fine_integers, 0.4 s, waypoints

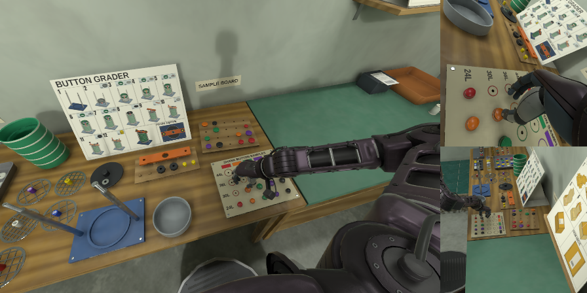R 360 -199 33, -1 0 -100, 77 63 -1, 27, tips 13 20 104, 20 59 105, 5 60 105, -8 34 56, -18 33 50. Base. Head -20 51. Camera 122 -29 581, 59 -21 -78, -34 -94 0
35978,-19912,3292,-13405,-28318,127,2709,1262,1964,10427,2035,5912,10508,497,5954,10545,-825,3380,5555,-1798,3292,4962,0,0,0,-3503,8893

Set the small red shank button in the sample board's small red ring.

46465,-25416,5050,-19346,-24757,3,2732,1271,2003,10445,2034,5948,10507,494,6019,10508,-828,3394,5538,-1747,3296,4881,8,0,0,-3481,8894
